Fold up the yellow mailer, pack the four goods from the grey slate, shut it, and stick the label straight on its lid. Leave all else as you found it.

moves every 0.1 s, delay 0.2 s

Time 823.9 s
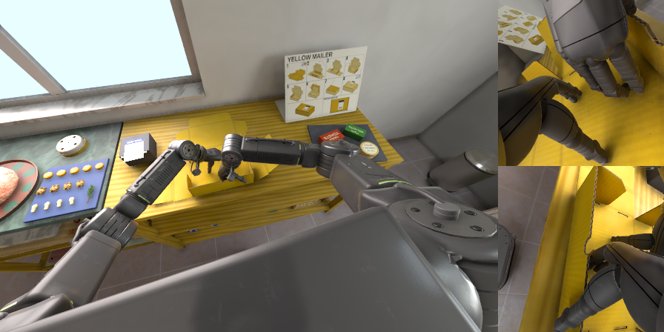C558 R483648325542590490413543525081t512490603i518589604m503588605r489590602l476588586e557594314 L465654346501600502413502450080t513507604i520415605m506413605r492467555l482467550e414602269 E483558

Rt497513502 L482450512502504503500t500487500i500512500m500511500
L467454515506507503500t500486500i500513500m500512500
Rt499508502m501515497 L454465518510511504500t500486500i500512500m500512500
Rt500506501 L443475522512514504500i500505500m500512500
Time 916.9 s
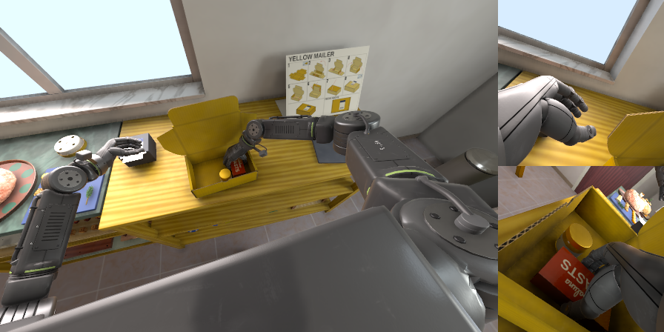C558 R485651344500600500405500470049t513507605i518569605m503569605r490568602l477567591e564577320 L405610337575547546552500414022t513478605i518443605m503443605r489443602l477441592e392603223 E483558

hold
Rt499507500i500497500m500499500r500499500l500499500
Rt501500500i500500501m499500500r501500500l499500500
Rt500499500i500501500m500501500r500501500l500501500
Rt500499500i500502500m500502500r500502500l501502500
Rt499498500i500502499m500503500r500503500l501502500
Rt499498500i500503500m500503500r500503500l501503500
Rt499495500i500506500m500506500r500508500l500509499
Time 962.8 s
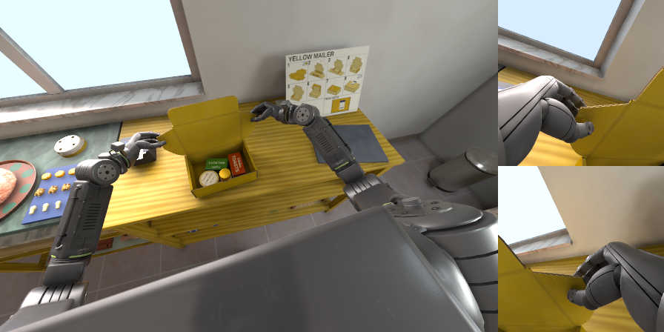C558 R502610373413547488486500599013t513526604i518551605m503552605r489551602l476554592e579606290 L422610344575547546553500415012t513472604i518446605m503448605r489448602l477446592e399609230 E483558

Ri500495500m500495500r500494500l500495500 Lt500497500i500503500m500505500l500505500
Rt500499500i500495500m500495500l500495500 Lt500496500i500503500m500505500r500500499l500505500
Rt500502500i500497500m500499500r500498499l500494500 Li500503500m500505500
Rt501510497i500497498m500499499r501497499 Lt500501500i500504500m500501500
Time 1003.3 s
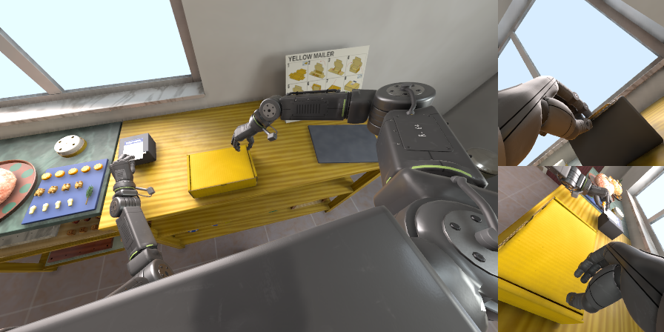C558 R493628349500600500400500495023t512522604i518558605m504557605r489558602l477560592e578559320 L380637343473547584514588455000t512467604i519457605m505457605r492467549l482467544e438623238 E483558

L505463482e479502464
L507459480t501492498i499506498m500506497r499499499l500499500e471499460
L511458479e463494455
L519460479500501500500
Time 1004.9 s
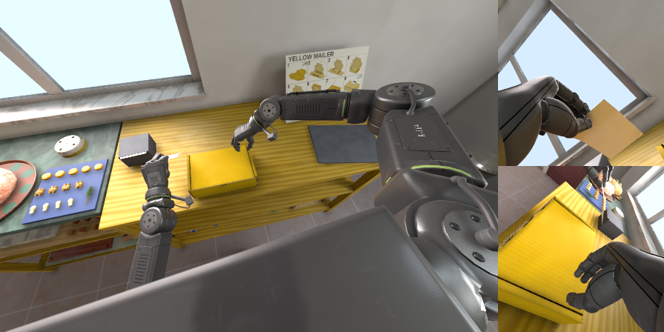C558 R493628349500600500400500495023t512522604i518558605m504557605r489558602l477560592e577559320 L434613326479547586511588454000t513466604i520457605m506458605r491464547l481465542e436623204 E483558

L568504509e503505531
L566504511e502505537
L556504511e508504533
L543503508e513503524
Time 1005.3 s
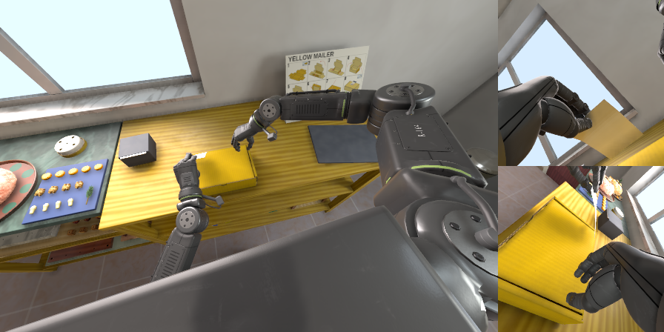C558 R493628349500600500400500495023t512522604i518558605m504557605r489558602l477560592e577559320 L457614327480547586511588455000t513466604i520457605m506458605r491464547l481465542e438625212 E483558

L525502504
L512500501
hold
hold
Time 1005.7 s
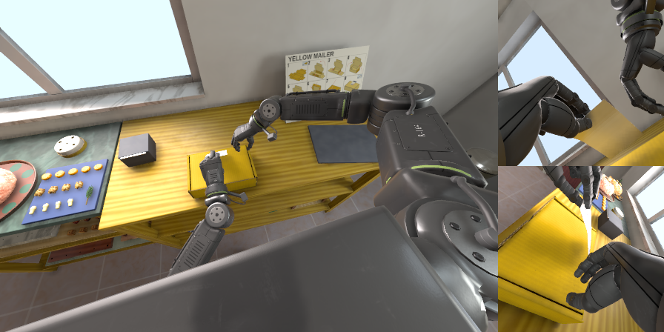C558 R493628349500600500400500495023t512522604i518558605m504557605r489558602l477560592e577559320 L471615330480547586510588455000t513466604i520457605m506458605r491464547l481465542e441625218 E483558

hold
hold
hold
L499500499
L498500499
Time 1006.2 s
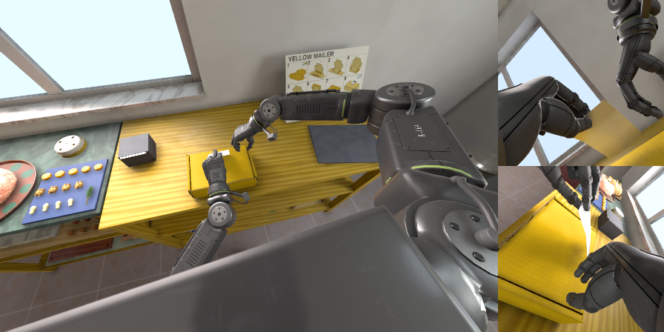C558 R493628349500600500400500495023t512522604i518558605m504557605r489558602l477560592e577559320 L471615330480547586510588454000t513466604i520457605m506458605r491464547l481465542e441625218 E483558

hold
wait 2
R503499499t500497500i500502500m500503500r500503500l500502500 L505501500500501501500
R506499499i500503500l500503500 L511503501499502502500
R509498499m500503500 L512507500
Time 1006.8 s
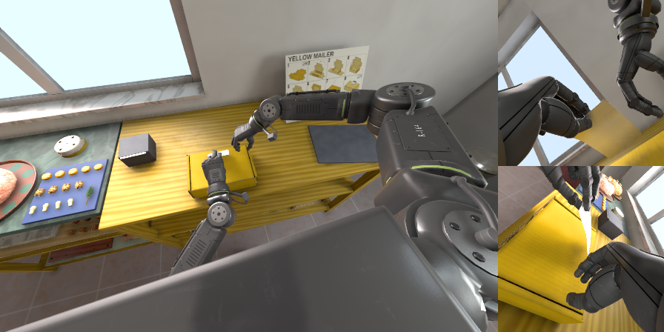C558 R493628349500600500400500495023t512521604i518558605m504557605r489558602l477560592e577559320 L471615330480547586510588454000t513466604i520457605m506458605r491464547l481465542e441625218 E483558

R509498499 L509511499t501492497i499505498m498508496r500499500
L504515496500501501500
R502499498 L502517494
L501517491
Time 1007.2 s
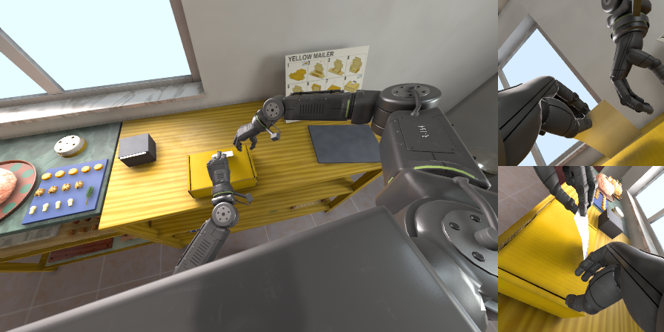C558 R495628349500600500400500495029t512519604i518561605m504561605r489561602l477562592e579559319 L475618331481547586508588453000t513466604i520457605m506458605r491464547l481465542e442625219 E483558

L501518489
R500499499 L502518488
R499499499 L502519488
R491501497 L502519490
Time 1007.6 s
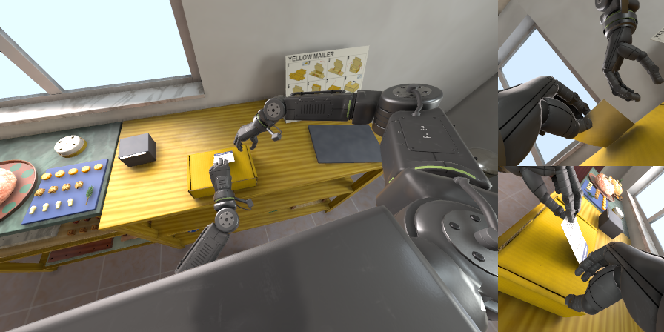C558 R496628349500600500400500495029t512519604i518561605m503561605r489561602l477563592e580559318 L475625328481547586507588454000t513467604i520457605m505459605r491464547l481465542e441625217 E483558

R481502494 L501518491
R467505490 L500516493
R456507488 L500514495
R451509486
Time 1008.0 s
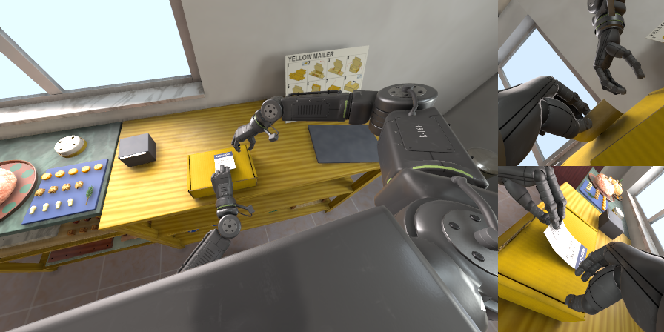C558 R492628348500600500400500495029t512519604i518561605m503561605r489561602l477563592e578560319 L476630325481547586507588454000t513467604i520457605m505459605r491464547l481465542e440625216 E483558

R453510487e461504511 L500504498
R464512490
R477514493
R488515496
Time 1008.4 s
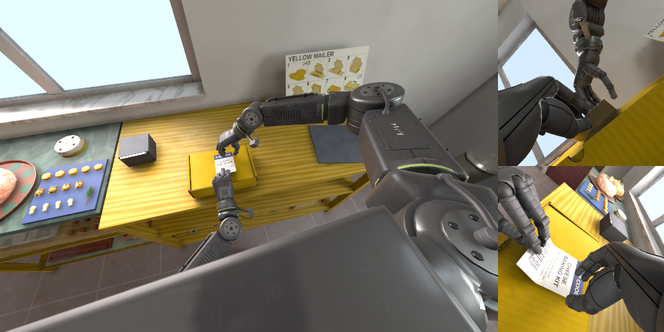C558 R477632344500600499400500495029t512519604i518561605m504561605r489561602l477563592e567562323 L476633324481547586507588453000t513467604i520457605m505459605r491464547l481465542e440625216 E483558

R495513497
R498509498
hold
hold
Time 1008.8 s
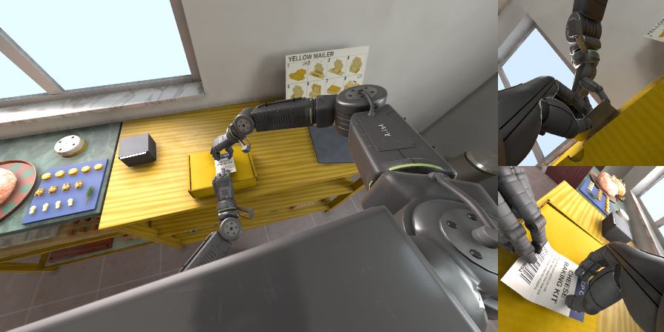C558 R473636343500600500400500495030t512518604i518561605m504560605r489561602l477563592e560564324 L476633324481547586507588453000t513467604i520458605m505459605r491464547l481465542e440625216 E483558

hold
Rt501501500 Lt500496499i499502499m500504498
Rm500502501 Lt500501500i500501500m500501500
Li500499500m500499500
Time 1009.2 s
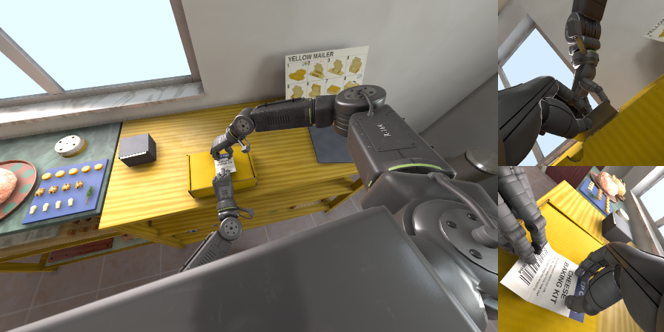C558 R472636344500600500400500495030t512517604i518560605m504560605r489561602l477563592e560564325 L476633325481547586507588453000t513467604i520458605m505459605r491464547l481465542e439625216 E483558

Lt500502500i500498500m500498500
Lt500502500i500497500m500497500
Ri500501501m499503502 Lt500503500i500496500m500497500
Lt500509500i500490500m500489500r500501503l500501503
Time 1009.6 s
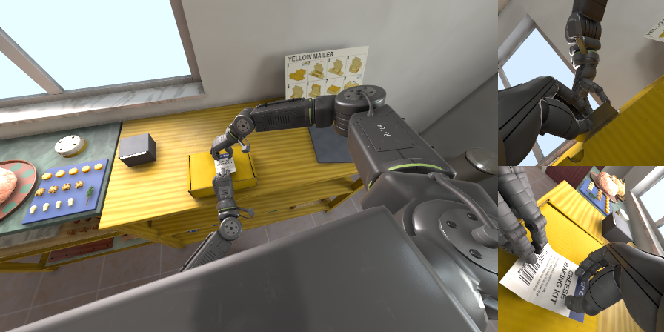C558 R472636344500600500400500495030t512517604i518560605m504560605r489561602l477563592e560564325 L476633325481547586507588453000t513469604i520456605m505457605r491464547l481465542e439625216 E483558

Rt501502501 Lt500512500i500489500m500488500l500501502
Lt499513499r500502506l500501504
Rm500504501 Lt499510499r500500504l501502503
Rt501502500m500504501 Lm500498500l501501504
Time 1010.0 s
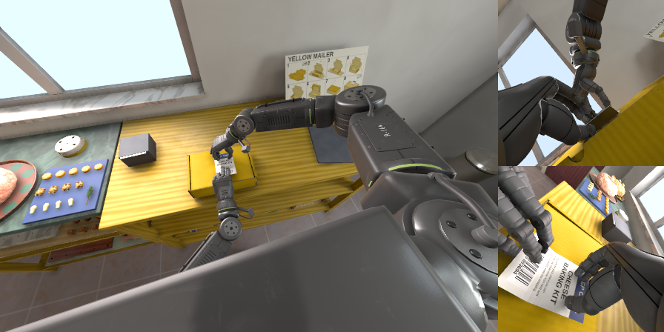C558 R472636344499600500400499495030t512517605i517560606m503559605r489561602l477563592e560564325 L476633325481547586507588453019t513478604i520447605m505447605r492465549l481465544e439625216 E483558

Rm500504501 Lr500500502
Ri500502500m500504501 Lt499507500l500500503
Lt499507501
L500501495r500500501
Rt501502499 L501501488t498507501r500500501
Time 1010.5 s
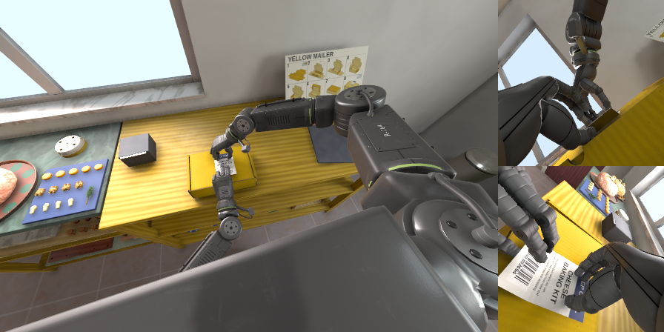C558 R472636344500600500400500495030t512518605i518560606m503560605r489561602l477563592e560564325 L476633325481547586507588453024t513480603i520444605m505443605r492465554l482467549e439625216 E483558

L501499481
L499497475r500501501
Ri500501500 L488493472t499507501e483496477
Rm500504502 L471487472e471492473
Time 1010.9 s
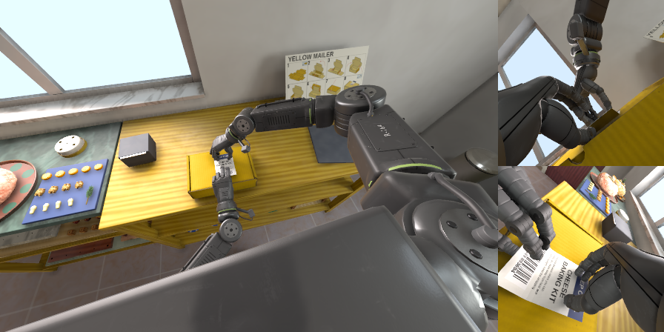C558 R472636343499600500400499495029t514519604i518561605m503561605r489561602l477563592e560564325 L477632321481547586507588454024t512480604i520444605m505443605r492465555l482467550e439625212 E483558

R500501498i500501500 L454482476t500501501e459488472
R501495496 L441481483t501494500e453484475
R502491491t499500501 L434482490t501492500e450481481
R504490483t499499501i500499500 L432483494e449478485
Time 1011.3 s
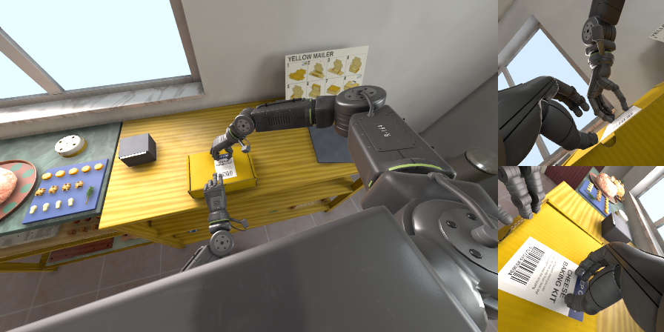C558 R472636344499600500400499495029t514519604i518561605m503561605r489561602l477563592e560564325 L469629314482547586507588453030t511486605i520444605m505443605r492466555l482467550e431623206 E483558

R505493478m500499499 L438485496e454478490
R506500477m500497499 L449487498e463480493
R505507482t500499500m500497499 L465491499
R503512488
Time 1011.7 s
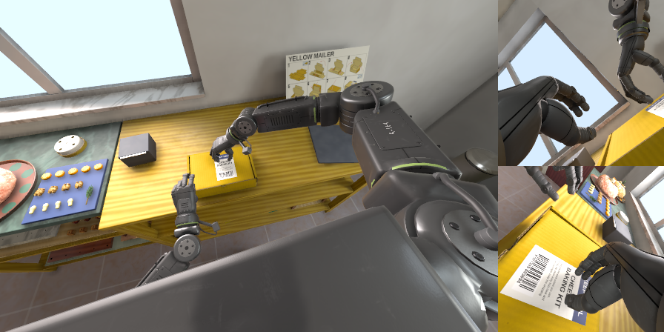C558 R474633338500600500400500495031t513519605i518561605m503563606r489561602l477563592e564561324 L445623311482547586507588453023t512479605i520444605m505443605r492466555l482467550e412614199 E483558

R502512494 L493498499
R501507497 L499500499
R502501497
R502494495
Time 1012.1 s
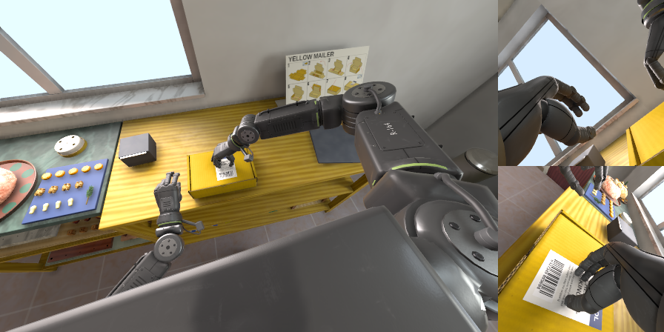C558 R475636335500600500400500495030t513518605i518561605m503561605r489561602l477563592e564562324 L439621311482547586507588453022t512478605i520444605m505443605r492466555l482467550e408612198 E483558

R503490490
R504489483
R505494477
R505502477e505498499
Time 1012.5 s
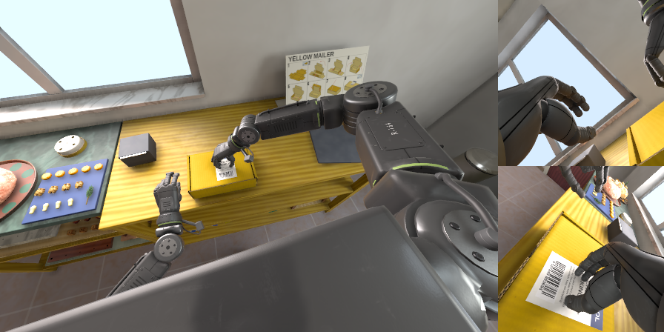C558 R475635333500600500400500495030t513518605i518561605m503561606r489561602l477563592e565561324 L438622311481547586507588453022t512478605i520444605m505443605r492466555l482467550e408612198 E483558

R504508482
R503513489
R502512494
hold
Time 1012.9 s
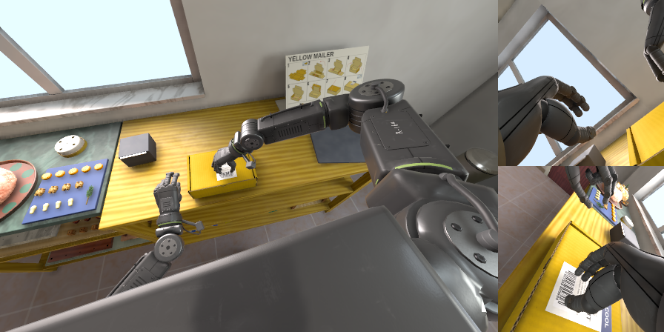C558 R476634327500600500400500495030t513518605i518561605m503561606r489561602l477563592e567560324 L438621311481547586507588453022t512478605i520444605m505443605r492466555l482467550e408612198 E483558

hold
hold
hold
hold
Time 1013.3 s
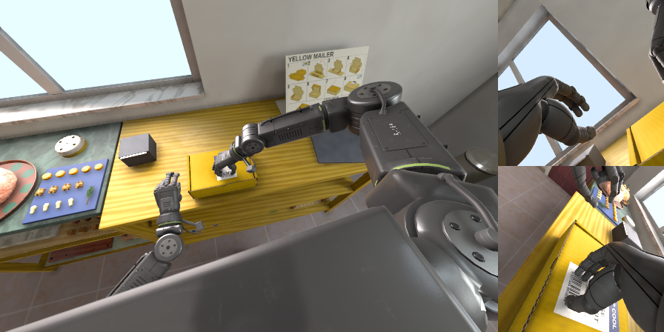C558 R477636326500600500400500495030t512518605i518561605m503561605r489561602l477563592e567562324 L438622311481547586507588453022t512478605i520444605m505443605r492466555l482467550e408612199 E483558

hold
Rt501501500 L501500500
hold
Rt502501500
hold
Rm501500501
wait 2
R503493498t502495500i499506500m501507501r500506500l500506500 L496498499t500505500i500494500m500495500
R507481497t502487499i499514499m501514500r500512500l500511500 L492497498t500511500i500489500m500489500
R515466497t501481500i500518500m501520500r500514500l501512499 L488495496t500516500i500484500m500484500
R526458496t499483500i500515500m499516499r500515500l501511498 L486495495t500518500i500482500m500482500
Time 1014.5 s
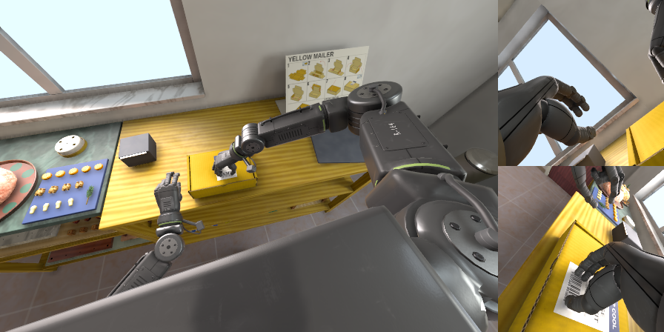C558 R477636326500600500400500495031t513517605i518561605m504561605r489562603l477564592e567561324 L438622311481547586507588453024t512479605i520443605m505443605r492466555l482467550e408612199 E483558

R542462496t499490500m499508500e543476485 L486495495t500515500i500485500m500486500
R556472495l500504499e555479476 L486495496
R566481496l499503499 L486495496
R569485496l499503499 L486495496
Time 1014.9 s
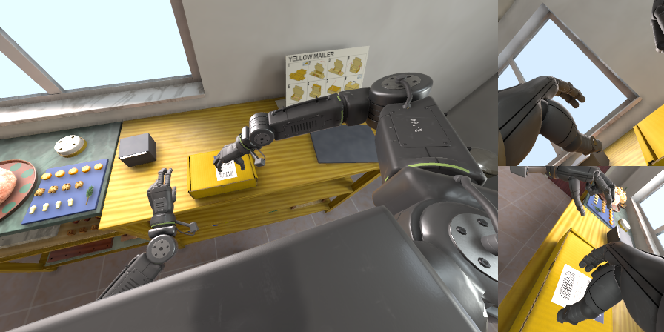C558 R484624324500600500400500495069t513498605i517580605m504581605r489579603l478578590e577555321 L434620310482547586507588453062t512498605i520423606m506423606r492466555l482467550e405609197 E483558

R570486496 L486495496
R567487495 L485495496
R557489495 L485495496
R544491496 L485495495
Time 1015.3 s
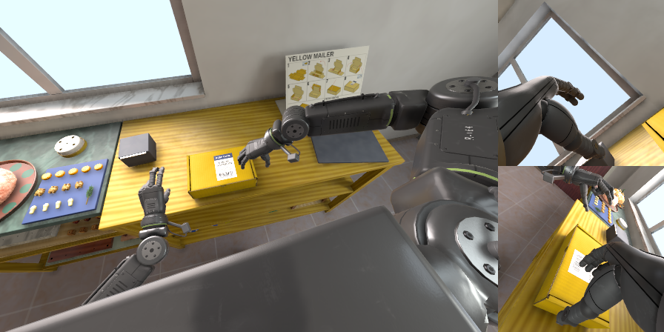C558 R509618323499600500400499496070t513498604i517581605m504581606r489580603l477581589e602551304 L428618309482547586507588453070t512502605i520419605m506420606r492466555l482467550e400605195 E483558

R527494498 L485496496
R513497499 L486497496
hold
L495498498
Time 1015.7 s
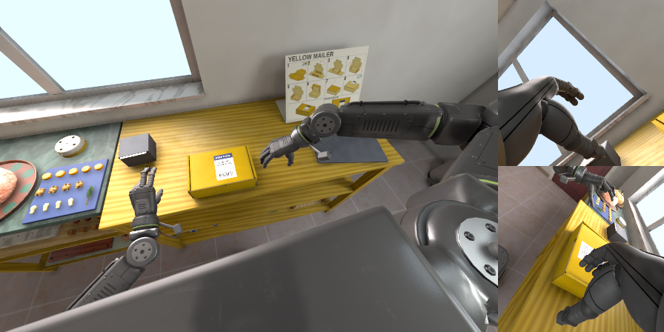C558 R522615322499600500400499495070t513498604i517581605m504581606r489580603l477582589e609551295 L424617308482547586507588453070t512502605i520419605m506420606r492466555l482467550e397602195 E483558

hold
hold
hold
hold
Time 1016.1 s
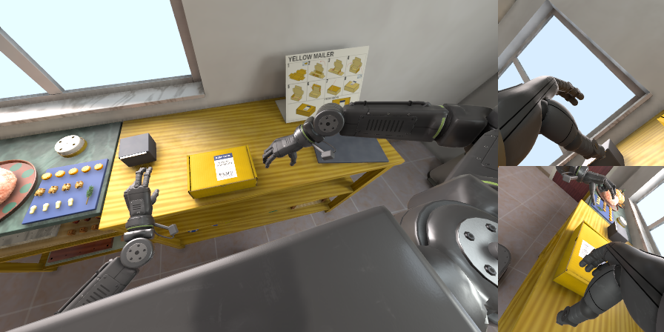C558 R523615322500600500400500495070t513498604i517581605m504581606r489580603l477582589e610551294 L422617308482547586507588453070t512502605i520419605m506420606r492466555l482467550e396601194 E483558

R500500499
hold
hold
hold
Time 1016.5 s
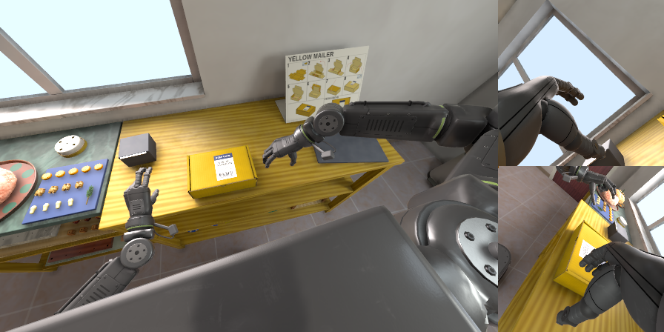C558 R523615322500600500400500495070t513498604i517581605m504581606r489580603l477582589e610551294 L421617308481547586507588453070t512502605i520419605m506420606r492466555l482467550e396601194 E483558

hold
hold
hold
hold
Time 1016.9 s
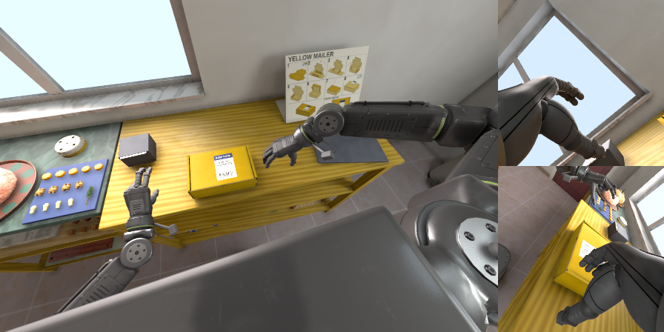C558 R523615322500600500400500495070t513498604i517581605m504581606r489580603l477582589e610551294 L421616308481547586507588453070t512502605i520419605m506420606r492466555l482467550e396601194 E483558

done
